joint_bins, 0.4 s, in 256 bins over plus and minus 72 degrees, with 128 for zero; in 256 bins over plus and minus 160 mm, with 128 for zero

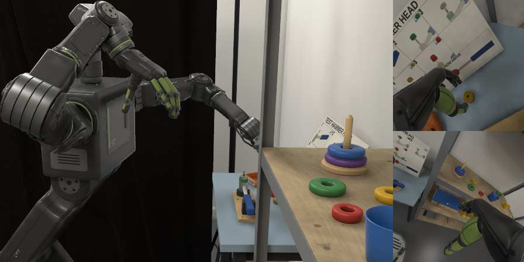R joints 133 63 -66 133 -67 109 -105, 270 -221 424, 0 0 -100, 100 -1 0, 96, tips 15 -12 123, 21 106 124, 4 106 125, -13 107 122, -28 104 102. L joints 93 57 -114 98 -129 50 -109, 553 317 66, 0 0 -100, -98 -18 0, 51, tips 15 -14 125, 24 -79 125, 7 -79 125, -10 -40 66, -21 -39 60. Torso joints 407. Base. Camera 591 -1173 636, -21 94 -25, 98 22 1

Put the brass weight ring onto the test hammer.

128 128 128 128 128 128 128 255 128 128 128 128 128 128 128 128 128 128 128 128 128 128 128 124 126 128 125 124 125 131 136 128 128 128 128 128 128 128 128 128 128 128 128 128 128 128 128 128 128 128
